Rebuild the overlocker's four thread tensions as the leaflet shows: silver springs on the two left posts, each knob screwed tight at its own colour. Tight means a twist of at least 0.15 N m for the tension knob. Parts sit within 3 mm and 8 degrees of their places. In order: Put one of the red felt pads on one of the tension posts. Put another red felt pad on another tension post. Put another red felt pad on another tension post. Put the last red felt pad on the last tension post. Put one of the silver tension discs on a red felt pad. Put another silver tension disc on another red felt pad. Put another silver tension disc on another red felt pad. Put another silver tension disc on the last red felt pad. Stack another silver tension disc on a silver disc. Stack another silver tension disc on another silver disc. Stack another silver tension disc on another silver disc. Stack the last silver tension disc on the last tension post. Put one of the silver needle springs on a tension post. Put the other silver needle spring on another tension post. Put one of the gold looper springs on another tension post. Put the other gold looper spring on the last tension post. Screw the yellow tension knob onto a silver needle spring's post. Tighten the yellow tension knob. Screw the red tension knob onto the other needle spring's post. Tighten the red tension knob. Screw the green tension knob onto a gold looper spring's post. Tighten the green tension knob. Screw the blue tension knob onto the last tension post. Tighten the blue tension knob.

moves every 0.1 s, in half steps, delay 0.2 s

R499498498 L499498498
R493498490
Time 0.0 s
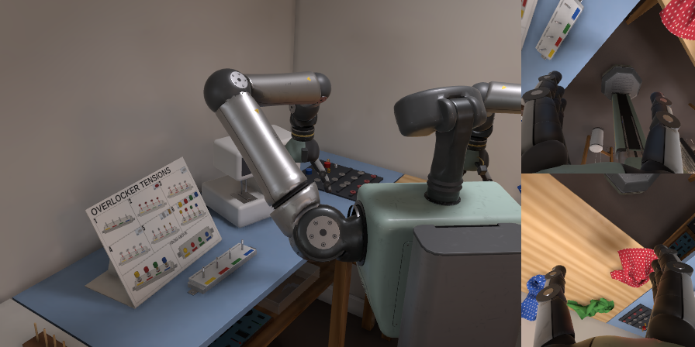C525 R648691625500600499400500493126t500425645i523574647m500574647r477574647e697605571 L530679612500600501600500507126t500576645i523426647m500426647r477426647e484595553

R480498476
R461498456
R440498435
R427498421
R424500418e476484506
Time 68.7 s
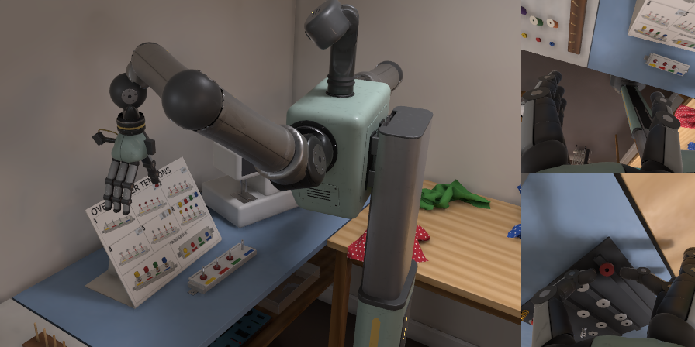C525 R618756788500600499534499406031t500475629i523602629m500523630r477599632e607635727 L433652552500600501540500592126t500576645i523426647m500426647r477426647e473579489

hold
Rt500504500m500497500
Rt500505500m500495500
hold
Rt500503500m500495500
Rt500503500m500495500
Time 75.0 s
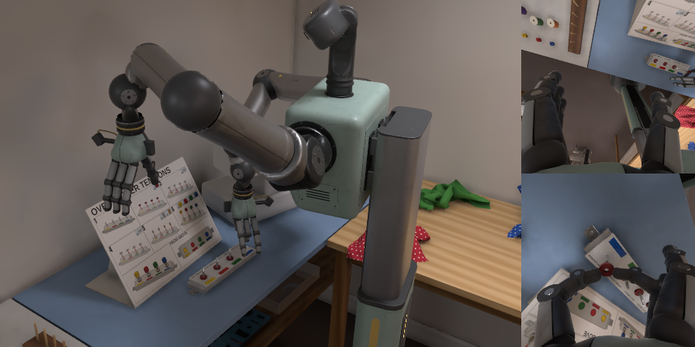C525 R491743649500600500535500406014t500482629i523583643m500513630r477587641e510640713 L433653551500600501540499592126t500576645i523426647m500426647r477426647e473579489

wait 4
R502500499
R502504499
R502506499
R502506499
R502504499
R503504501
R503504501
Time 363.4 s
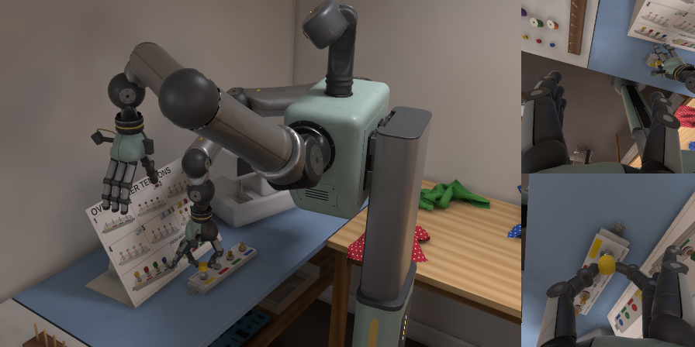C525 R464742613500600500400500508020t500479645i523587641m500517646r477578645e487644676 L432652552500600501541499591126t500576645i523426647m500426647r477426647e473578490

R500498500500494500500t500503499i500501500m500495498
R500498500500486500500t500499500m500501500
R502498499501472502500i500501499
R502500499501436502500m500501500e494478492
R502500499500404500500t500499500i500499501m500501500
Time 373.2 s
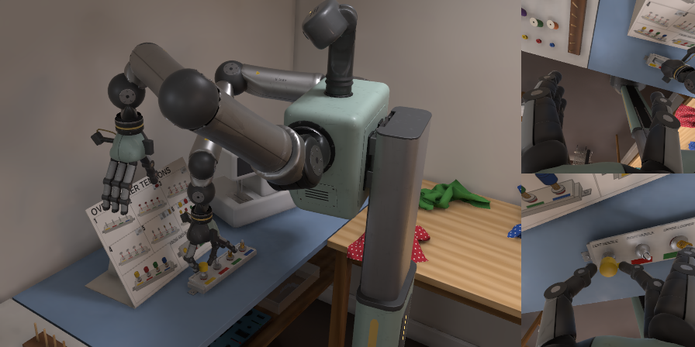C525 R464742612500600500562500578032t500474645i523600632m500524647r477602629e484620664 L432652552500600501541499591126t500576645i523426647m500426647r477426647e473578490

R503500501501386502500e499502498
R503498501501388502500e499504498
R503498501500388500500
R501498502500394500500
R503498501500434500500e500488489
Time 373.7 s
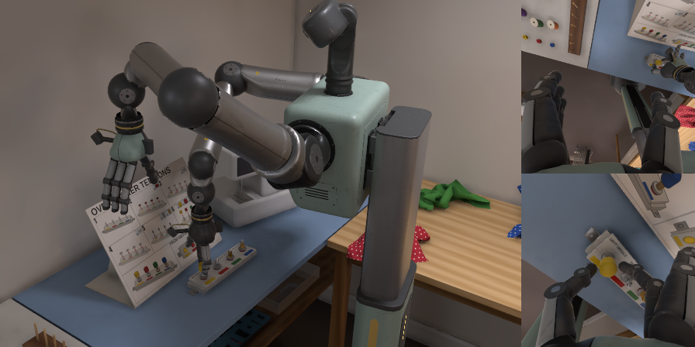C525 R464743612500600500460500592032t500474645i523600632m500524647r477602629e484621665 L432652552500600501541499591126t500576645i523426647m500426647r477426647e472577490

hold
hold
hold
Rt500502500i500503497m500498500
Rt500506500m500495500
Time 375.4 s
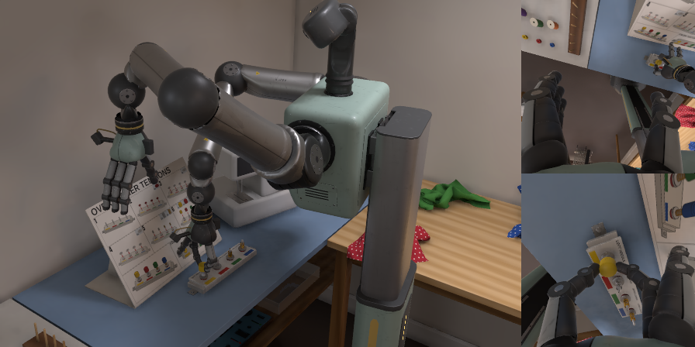C525 R464743612501600500448500585020t500480645i523592638m500518647r477595635e484622666 L432652552500600501541499591126t500576645i523426647m500426647r477426647e472577490

R500496500500616500500r500493504
R500498500500618500500i500496502r500493504e504536514
R500498500500616500500i500495503r500493504
R501496502498614501500
R501496502498616501500i500495502r500496502
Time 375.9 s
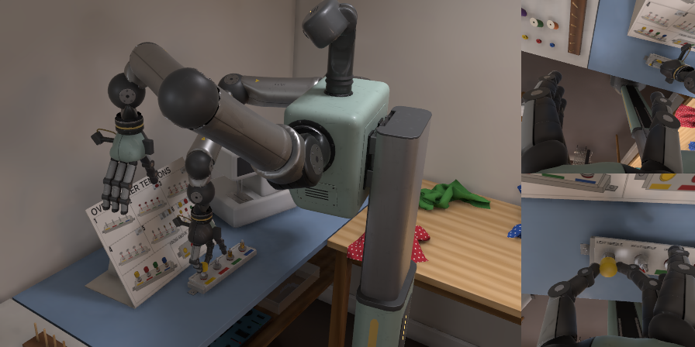C525 R464743612501600500561500579020t500480645i523587641m500518647r477584642e485634672 L432652552500600501541499591126t500576645i523426647m500426647r477426647e473577490

R501498502500616500500
R500498500500616500500e506530504
R501496502500616500500i500496502r500498500e502510499
R501498502501618502500e499502498
R501498502501616502500e497490499
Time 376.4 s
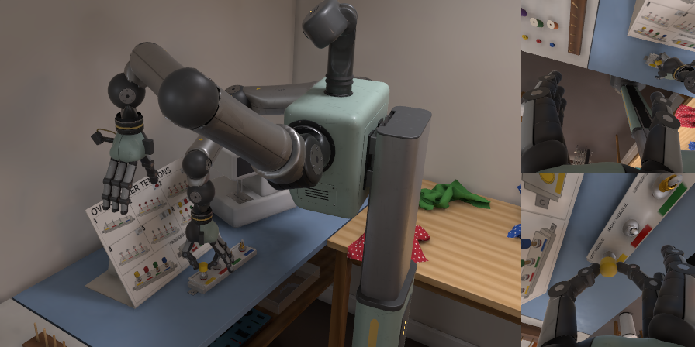C525 R464743612500600500600500494020t500480645i523581643m500518647r477579645e487642675 L432652552500600501541499591126t500576645i523426647m500426647r477426647e472577490

R501496502500614500500
R501496502500616500500e500496500
R501498502498616501500e498494495
R501498502500616500500e498494496
R501496502500614500500e499500498
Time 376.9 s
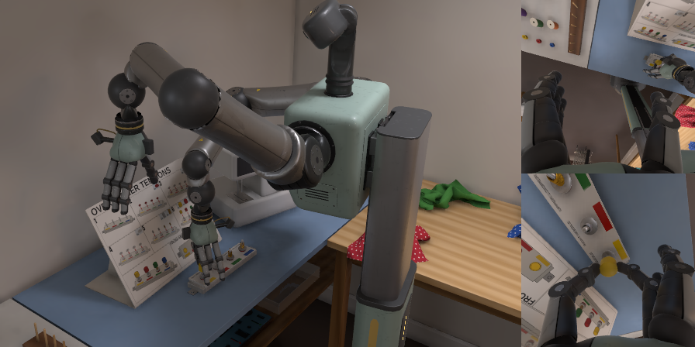C525 R464743612500600500539500408020t500481645i523578645m500518647r477578645e487642675 L432652552500600501541499591126t500576645i523426647m500426647r477426647e473577490

R501496502500616500500e498500496
R501498502500616500500e498496495
R501498502500616500500e499496498
R501496502501616502500
R501496502501614502500e503514503
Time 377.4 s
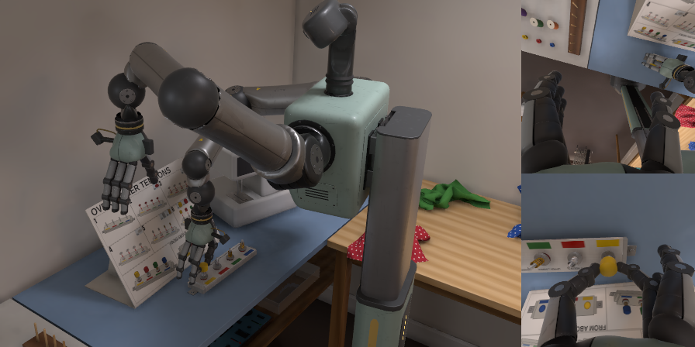C525 R464743612501600500436501423020t500481645i523578645m500518646r477578645e487642675 L432652552500600501541499591126t500576645i523426647m500426647r477426647e472577490

R501498502498608501500e501502502
R501496502498568501500
R501496502500524500500
hold
hold
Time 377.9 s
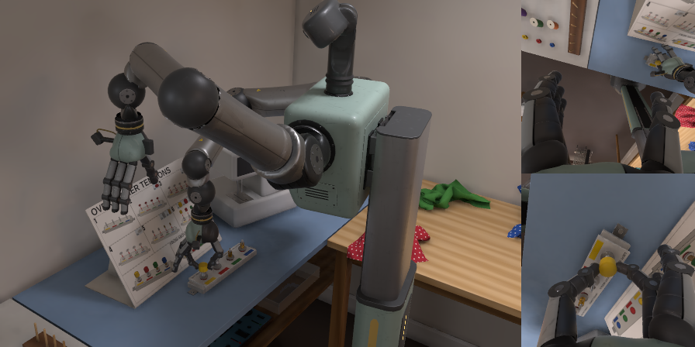C525 R464743612500600500400500507020t500480645i523578645m500517646r477578645e487644676 L432652552500600501541499591126t500576645i523426647m500426647r477426647e472577490

R503496501500496500500t500507498m500490497
R503496501500494500500t500501500m500499500
R501496502500484500500t500499500m500501500
R501498502500470500500
R503498501500438500500t500500499m500501499
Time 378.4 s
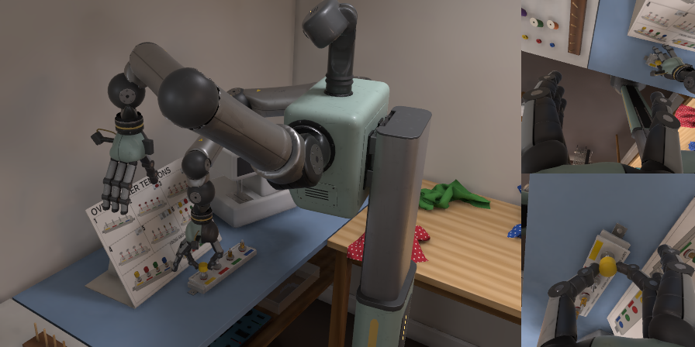C525 R464743612500600500400500507021t500479645i523578645m500518647r477578645e487644675 L432652552500600501541499591126t500576645i523426647m500426647r477426647e472577490

R503498501500404500500t500500499i500502499m500502499r500502499e491466491
R502498499500388500500t500496500i500503499m500505500r500503499
R502498499500388500500t500496500m500505500
R504498500500386500500i500502499m500503500e493466484
R504498500501388502500t500499500i500507496m500501500r500507497
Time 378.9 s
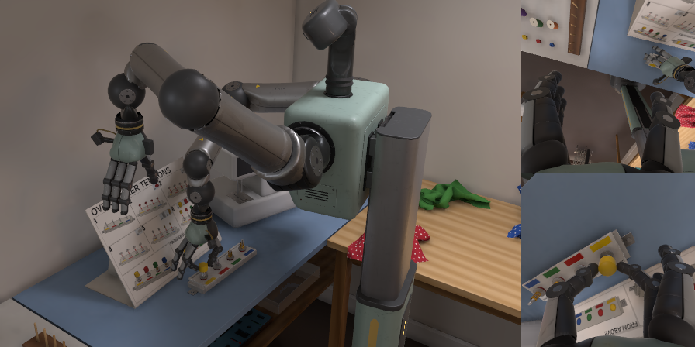C525 R463743613500600500418500443027t500477645i523579645m500521646r477579644e486638673 L432652552500600501541499591126t500576645i523426647m500426647r477426647e473578490

R503498501500386500500i500512493r500513493
R503498501500386500500i500514492r500514492e494462483
R503498501500388500500i500513491r500512491
R503498501500386500500i500508493r500509493
R503498501500388500500i500507494r500504496e497462473
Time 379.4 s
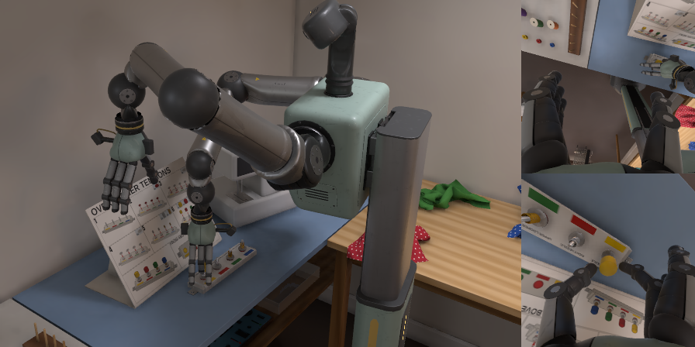C525 R464743612500600500511500401032t500474645i523591638m500524646r477592638e484628669 L432652552500600501541499591126t500576645i523426647m500426647r477426647e473577490

R503498501500386500500i500507494r500503498e498478486
R503498501500388500500i500506495r500504496e500496500
R503498501500390500500r500506494e500498500
R503498501501388502500r500504496e500498500
R503498501501386502500e500496500
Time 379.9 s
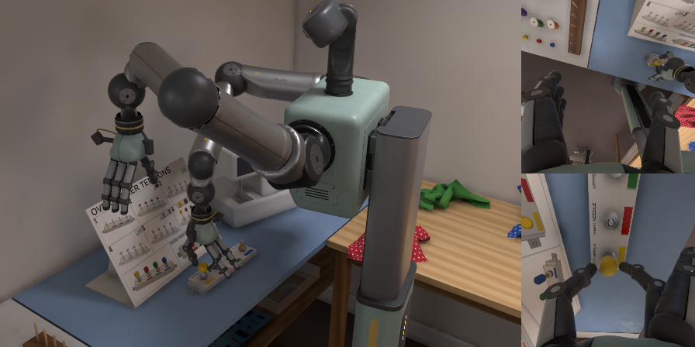C525 R464743612500600500593500463032t500474645i523601630m500524646r477598633e484621665 L432652552500600501541499591126t500576645i523426647m500426647r477426647e472577490

R503498501500388500500r500501499e500498500
R502498499500388500500e500506504
R502498499500386500500e500508504
R503500501500386500500e499502498
R503498501501386502500e500500500
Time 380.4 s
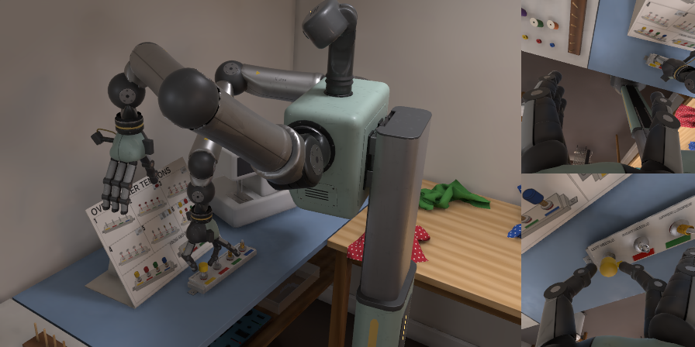C525 R464742612500600500577500563032t500474645i523602629m500524646r477602629e484621665 L432652552500600501541499591126t500576645i523426647m500426647r477426647e473577490

R503498501501386502500e499498494
R503498501500388500500e499496494
R503498501500386500500e499504498
R503498501500386500500
R503498501500396500500e499482483
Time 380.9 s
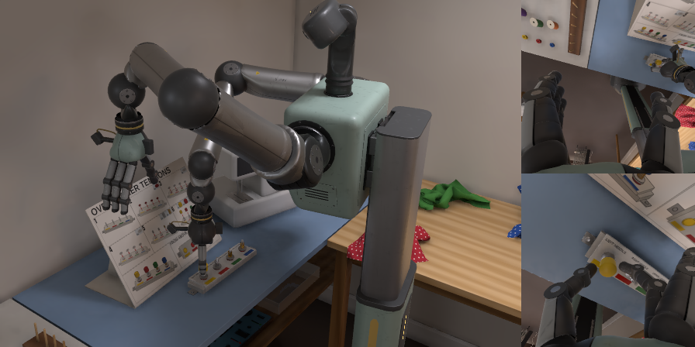C525 R464742612501600500470500595032t500474645i523602629m500524646r477602629e484621665 L432652552500600501541499591126t500576645i523426647m500426647r477426647e473577490

R503498501500434500500
R503498501500478500500
hold
hold
Rt500502500
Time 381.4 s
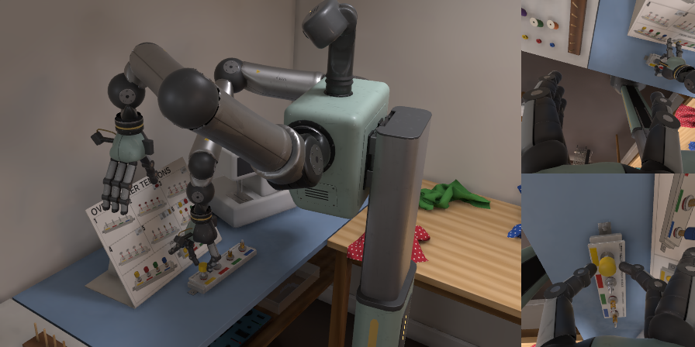C525 R464742612501600500421500561032t500474645i523602629m500524646r477602629e483618662 L432652552500600501541499591126t500576645i523426647m500426647r477426647e472577490

Rt500506500m500496501
hold
Rt500506500m500495500
Rt500501500m500494500
Rm500494500
Rt500504498m500495498r500500501
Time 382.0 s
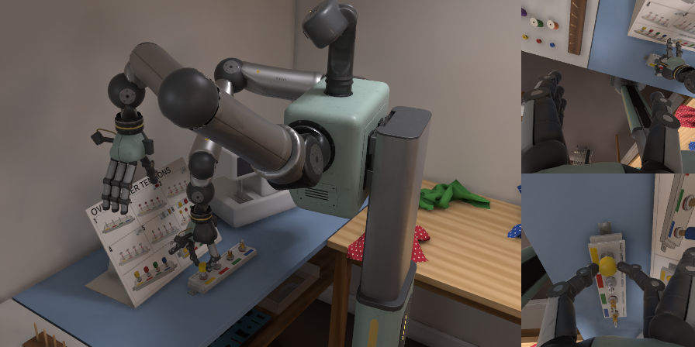C525 R464742612501600500421501561024t500478646i523602629m500520647r477602629e483618662 L432652552500600501541499591126t500576645i523426647m500426647r477426647e472577490

Rt500510497i500498502m500489496r500498502
Rt500515495i500494505m500483492r500494505
Rt500515495i500492507m500481492r500494505
R503498501501508502500t500515495i500493506r500494505
R503498501501548502500i500494505r500494505
